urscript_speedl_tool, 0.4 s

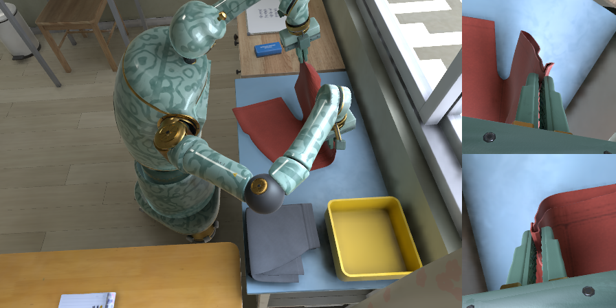R 262 799 552, 22 97 6, -94 23 -27, 8. L 191 699 825, 23 97 6, 94 -24 23, 4. Base. Camera 1695, -5 83 55, 100 6 0

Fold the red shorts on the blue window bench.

speedl(in_tool([0.002, 0.039, -0.014, 0.08, -0.02, -0.03]), a=5) # right
rq_move(243) # right
speedl(in_tool([-0.001, -0.078, -0.025, -0.06, 0.02, -0.02]), a=5) # left
rq_move(252) # left
set_base([0.000, 0.000, 0.000])
